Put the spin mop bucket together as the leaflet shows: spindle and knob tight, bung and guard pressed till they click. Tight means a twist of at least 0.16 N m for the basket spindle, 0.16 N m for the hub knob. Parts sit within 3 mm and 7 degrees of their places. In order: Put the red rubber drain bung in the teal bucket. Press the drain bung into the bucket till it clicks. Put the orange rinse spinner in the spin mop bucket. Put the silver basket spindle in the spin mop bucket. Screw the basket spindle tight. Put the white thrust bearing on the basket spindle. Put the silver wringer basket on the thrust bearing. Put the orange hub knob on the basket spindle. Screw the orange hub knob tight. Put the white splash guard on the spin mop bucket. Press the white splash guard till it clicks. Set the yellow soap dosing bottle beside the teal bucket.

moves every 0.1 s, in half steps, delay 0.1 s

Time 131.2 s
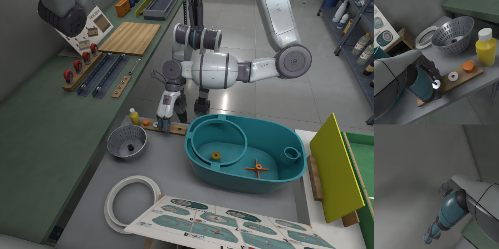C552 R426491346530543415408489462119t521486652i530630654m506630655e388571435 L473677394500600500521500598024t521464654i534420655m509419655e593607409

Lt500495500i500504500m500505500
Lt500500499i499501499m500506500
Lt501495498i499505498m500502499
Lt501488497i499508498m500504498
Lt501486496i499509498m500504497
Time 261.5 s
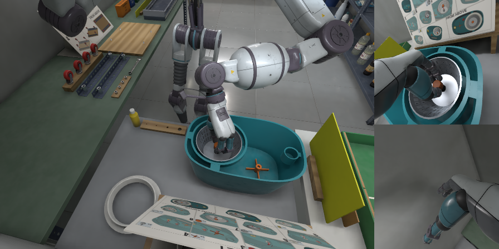C552 R426491346530543415408489462119t521486652i530630654m506630655e388571435 L525651349501600500454501589018t516461654i537426655m514419655e620591414

Lt496501499i503501499m501498499
Lt496504500i504498500m500496499
Lt499504500i502497500m498497500
L500500500t506504500i497493500m493501500
Lt514503500i490491500m488506500
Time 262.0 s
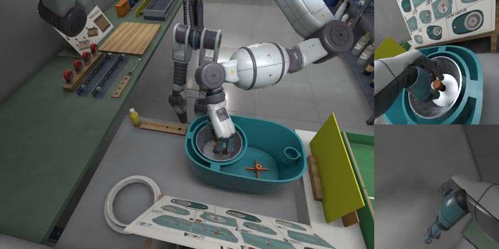C552 R426491346530543415408489462119t521486652i530630654m506630655e388571435 L525651349501600500454501589025t513465653i541424654m513416655e620591414

Lt517500500i487491500m487510500
Lt513498500i489495500m492509500
Lt506494499i494501499m498507499
Lt500491499i497506500m503506499
Lt498490499i499508500m504506499
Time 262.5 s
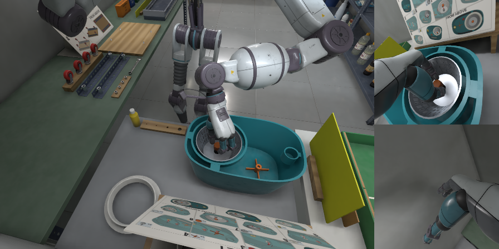C552 R426491346530543415408489462119t521486652i530630654m506630655e388571435 L525651349501600500454501589018t530461653i526418654m502428654e620591414

Lt496494499i500506499m503503499
Li501506499m502501500
Lt494495498i503506498m503500499
Lt493494498i505507499m504499499
Lt492494499i506508499m505498499
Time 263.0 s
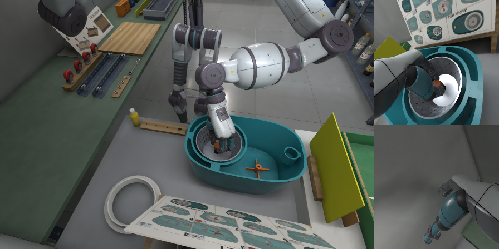C552 R426491346530543415408489462119t521486652i530630654m506630655e388571435 L525651349501600500454501589018t527461653i528420654m505427655e620591414

Lt491493499i505509499m506499499
Lt492492498i504509498m506500498
Lt493491498i503509498m505501498
Lt495491498
Lt496500500i503502500m502499500
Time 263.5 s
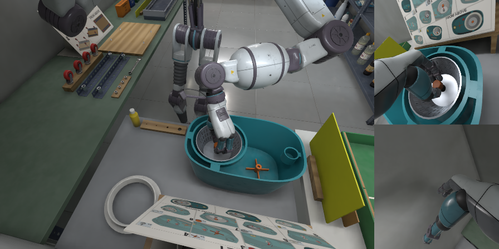C552 R426491346530543415408489462119t521486652i530630654m506630655e388571435 L525651349501600500454501589018t515461653i538426654m515419655e620591414

Lt496503500i504499500m500496500
Lt498504500i504498500m499496500
Lt503505500i500495500m494499500
Lt511504500i493491500m489504500
Lt517501500i487490500m487509499
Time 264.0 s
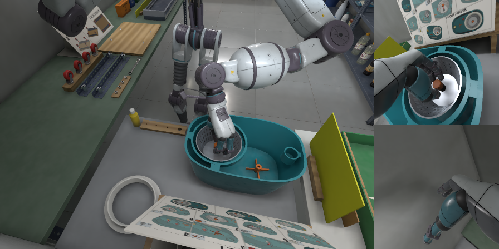C552 R426491346530543415408489462119t521486652i530630654m506630655e388571435 L525651349501600500454501589025t514465653i541424654m512415655e620591414

Lt516499500i487492500m490510500
Lt509496499i491499500m496508499
Lt502492499i496504500m501507499
Lt498490499i499508500m504506499
Lt496492499i500507499
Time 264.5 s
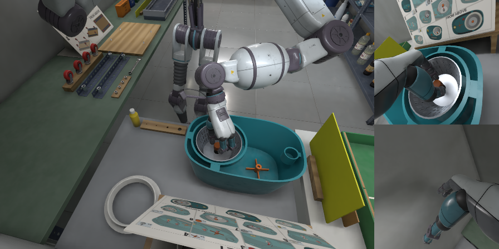C552 R426491346530543415408489462119t521486652i530630654m506630655e388571435 L525651349501600500454501589018t530461653i526418654m502428654e620591414

Lt496495499i501506499m503501500
Lt495495498i502506498m503500499
Lt493495499i504507499m503499499
Lt492494499i505507499m504498499
Lt491493499i505508499m505498499
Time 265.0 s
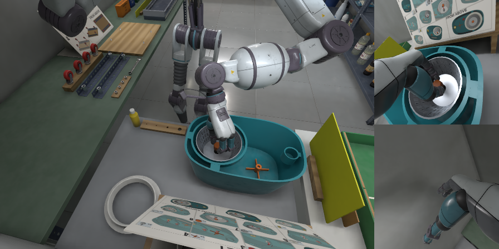C552 R426491346530543415408489462119t521486652i530630654m506630655e388571435 L525651349501600500454501589018t525461654i530420655m507425655e620591414

Lt491492498i505509499m506499499
Lt492492498i504510499m506500499
Lt494491498
Lt495499499i503503499m503499499
Lt496502499i504500499m501497499
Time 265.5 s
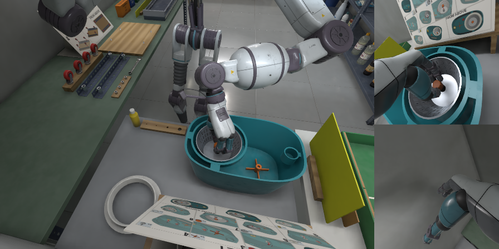C552 R426491346530543415408489462119t521486652i530630654m506630655e388571435 L525651349501600500454501589017t514461653i538427655m515419655e620591414

Lt497504500i505498500m500496500
Lt501504500i501496500m497498500
L500500500t508504500i495492500m491502500
Lt515502500i489490500m487507500
Lt517500500i487491500m488510500
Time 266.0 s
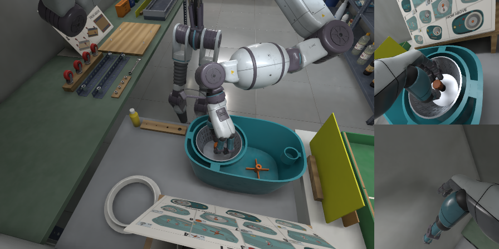C552 R426491346530543415408489462119t521486652i530630654m506630655e388571435 L525651349501600500454501589027t519466653i536419654m507418655e620591414

Lt512498500i490496500m494509500
Lt505494499i494502499m499507499
Lt499491499i498507499m503506499
Lt498490499i499508500m504505499
Lt496494499i500507499m503502499
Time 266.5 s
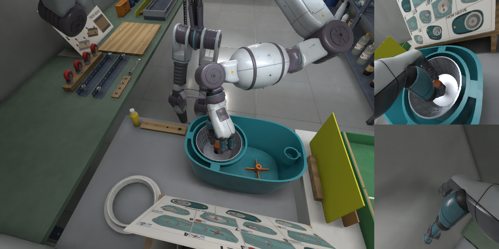C552 R426491346530543415408489462119t521486652i530630654m506630655e388571435 L525651349501600500454501589017t530460653i526418654m502429654e620591414

Lt496495499i502506499m502501499
Lt494495499i504506499m503500499
Lt492495499i505507499m504499499
Lt491494498i505508499m505498499
Lt491493498i505509498m506499498
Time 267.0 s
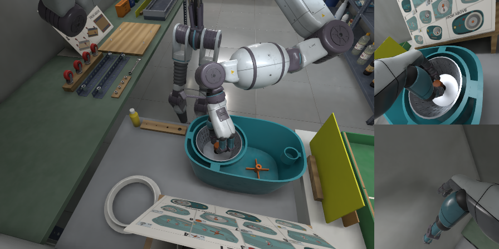C552 R426491346530543415408489462119t521486652i530630654m506630655e388571435 L525651349501600500454501589019t523462653i532421655m508423655e620591414

Lt492492498i504510498m506500498
Lt494491498i503509498m505501498
Lt496491498i501508499m503502499
Lt496501500i503501500m502498500
Lt496504500i505499500m500496500
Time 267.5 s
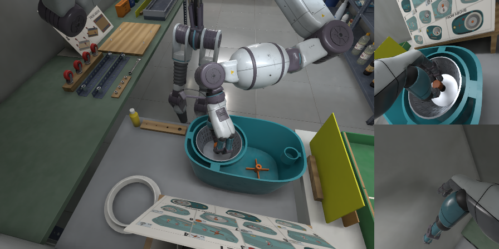C552 R426491346530543415408489462119t521486652i530630654m506630655e388571435 L525651349501600500454501589017t513460653i539428654m516418655e620591414

Lt499505500i503497500m498497499
Lt505505500i498494500m493500499
Lt513503500i491491500m488505500
Lt517501500i487490500m487510500
Lt514498500i488494500m491510500
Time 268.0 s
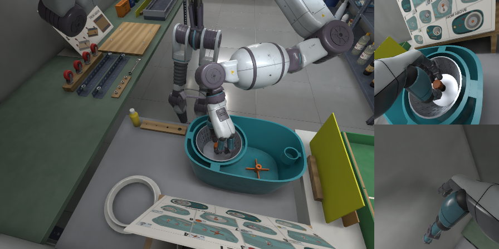C552 R426491346530543415408489462119t521486652i530630654m506630655e388571435 L525651349501600500454501589027t520466653i536420654m506418654e620591414

Lt507495500i493500500m497508500
Lt501492499i497505499m502506499
Lt498490498i499508499m504505499
Lt496493499
Li501506500m503501500
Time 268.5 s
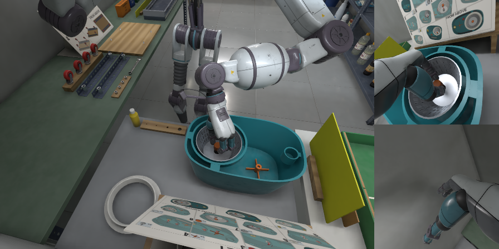C552 R426491346530543415408489462119t521486652i530630654m506630655e388571435 L525651349501600500454501589017t529460653i526418654m503429654e620591414

Lt495495499i503506499m503500499
Lt493494498i504507499m504499499
Lt492494498i505508498m505498498
Lt491493498i505509499m506499499
L500502500t492492499i505509499m506500499
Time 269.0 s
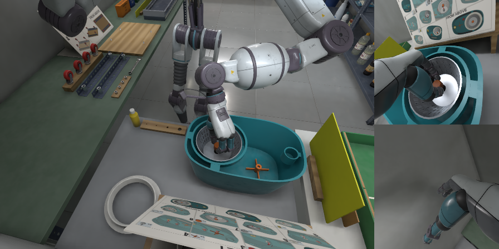C552 R426491346530543415408489462119t521486652i530630654m506630655e388571435 L525651349501600500454501589019t523461653i532421654m508423654e620591414

Lt493492499i504509499m505501499
Lt495491499i502508499
Lt496499499i503503499m502499499
Lt496503499i504500499m501497499
Lt497504499i504498499m499496499
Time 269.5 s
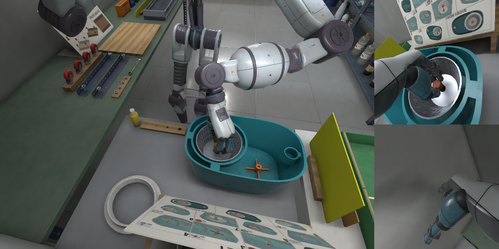C552 R426491346530543415408489462119t521486652i530630654m506630655e388571435 L525651349501600500454501589018t513461653i539428654m516418655e620591414

Lt502504500i500495500m495498500
Lt510504500i494491500m490503500
Lt516502500i488490500m487508500
Lt516499500i487492500m490510500
Lt510496500i491497501m495508500
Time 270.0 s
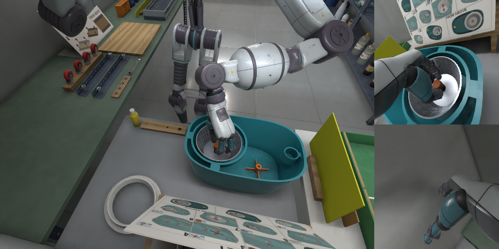C552 R426491346530543415408489462119t521486652i530630654m506630655e388571435 L525651349501600500454501589027t524466653i533417654m503421654e620591414

Lt503493499i495503500m500507499
Lt499490499i498507500m503506499
Lt496492499i500508499m504504499
Lm503502500
Lt495495499i502506499m503500500
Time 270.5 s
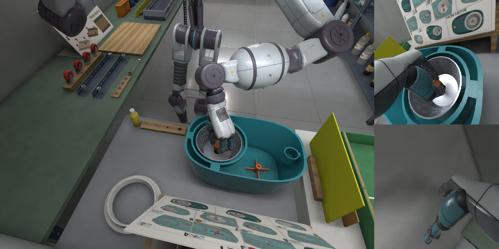C552 R426491346530543415408489462119t521486652i530630654m506630655e388571435 L525651349501600500454501589017t529461653i526419655m504428654e620591414

Lt494494498i504506498m503499499
Lt492494498i505507499m504498499
Lt491493498i505508499m505499499
Lt492493498i505509499m506499499
Lt492492498i504510498m506500498
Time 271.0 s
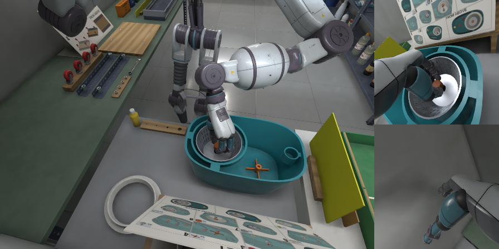C552 R426491346530543415408489462119t521486652i530630654m506630655e388571435 L525651349501600500454501589019t520462653i534423655m511422655e620591414

Lt494491498i503509498m504501498
Lt495498500i503504500m503499500
Lt496501500i503501500m501498500
Lt497504500i504498500m500496500
Lt500504500i502497500m497497500
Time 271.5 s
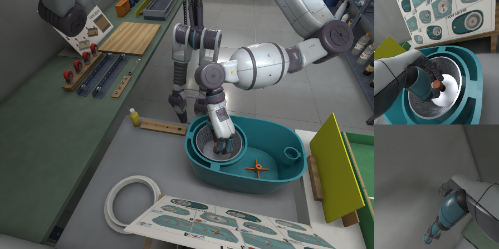C552 R426491346530543415408489462119t521486652i530630654m506630655e388571435 L525651349501600500454501589020t512462653i541427654m516417655e620591414

Lt507504500i497493500m492501500
Lt514502500i490491500m488506500
Lt517500500i487491500m488510500
Lt512498500i489495500m493509500
Lt506495499i494501499m498508499
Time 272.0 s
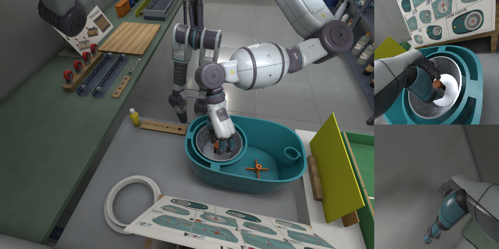C552 R426491346530543415408489462119t521486652i530630654m506630655e388571435 L525651349501600500454501589026t527466653i530416654m502423655e620591414

Lt500491499i497506500m502506499
Lt498490498i499507499m504505498
Lt496493499i500506499m503502499
Lt496495499i501506499m503501500
Lt494495499i503506499m503500500
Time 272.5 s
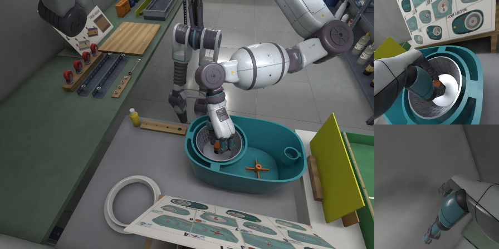C552 R426491346530543415408489462119t521486652i530630654m506630655e388571435 L525651349501600500454501589017t529461653i526419654m504428654e620591414

Lt493494498i505507499m504499499
Lt492494499i506508499m505498499
Lt491493498i505509498m506499498
Lt491492498i504509498m506500498
Lt493491498i503509499m505501499
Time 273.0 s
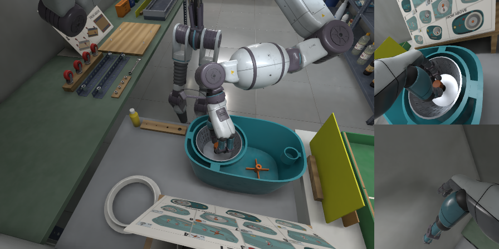C552 R426491346530543415408489462119t521486652i530630654m506630655e388571435 L525651349501600500454501589019t519462653i535424654m512420655e620591414

Lt495491498i502508499m503502499
Lt496500500i503502500m502499500
Lt497503500i504499500m500496499
Lt498504500i504497500m499496499
Lt503505500i499494500m494499499
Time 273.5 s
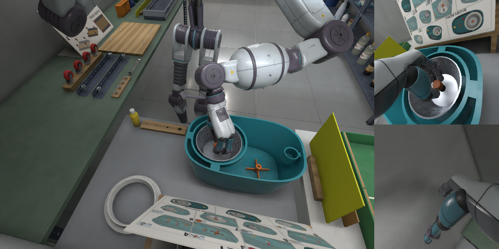C552 R426491346530543415408489462119t521486652i530630654m506630655e388571435 L525651349501600500454501589020t512462653i541427654m516417654e620591414

Lt511504500i493491500m489504500
Lt517501500i487490500m487509500
Lt516499500i487493500m490510500
Lt509496500i492498500m496508500
Lt502492499i496504499m501507499
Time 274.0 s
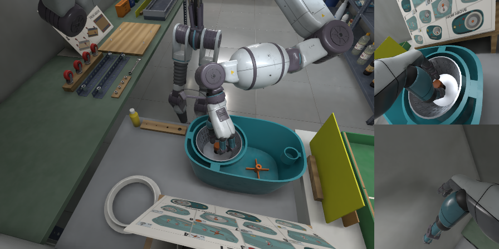C552 R426491346530543415408489462119t521486652i530630654m506630655e388571435 L525651349501600500454501589025t529466653i528415654m501424654e620591414

Lt498490498i499508499m504506499
Lt496492498i499507499m503503499
Lt496494499i501506500m503501500
Lt495495499i502506499m502500499
Lt493495499i504507499m503499499
